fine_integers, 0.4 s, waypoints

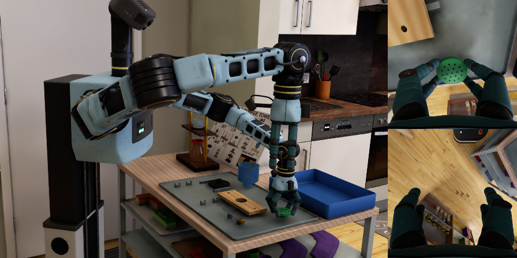R 525 -232 1213, 0 0 -100, 0 100 0, 112, tips 19 -66 131, 19 66 131, -19 66 131, -19 -66 131. L 538 291 861, 0 0 -100, 86 50 0, 40, tips 19 28 130, 19 -29 131, -19 -29 131, -19 27 131. Base. Camera 530 -1257 1509, -20 95 -23, 98 21 3
52461,-23173,121344,2,-31394,11,11170,1857,-6589,13114,1857,6575,13119,-1857,6576,13119,-1857,-6574,13119,53759,29080,86121,15649,27177,-4,4039,1898,2772,13029,1857,-2887,13080,-1857,-2892,13100,-1857,2741,13069,0,0,0

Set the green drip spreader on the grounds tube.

52440,-23177,121354,0,-31389,10,11170,1857,-6583,13116,1857,6567,13122,-1857,6567,13122,-1857,-6567,13122,49994,31297,92227,15656,27195,-33,2551,1861,1522,12698,1857,-857,12496,-1857,-865,12517,-1857,897,12511,0,-3,-3
